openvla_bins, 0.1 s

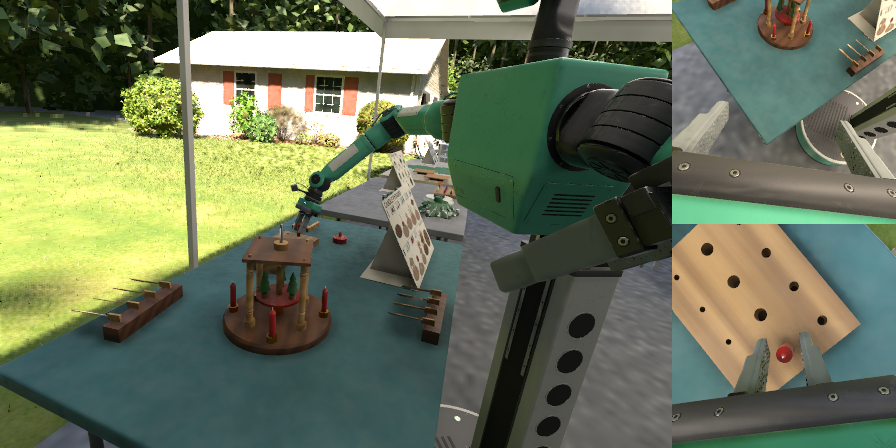R -151 20 1433, -42 91 2, -59 -28 76, 31. L 163 26 244, -37 40 84, 90 -5 43, 110. Base. Camera 515, 8 -95 -30

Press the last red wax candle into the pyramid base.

128 128 128 128 128 128 72 128 128 128 128 128 128 255 128 128 128
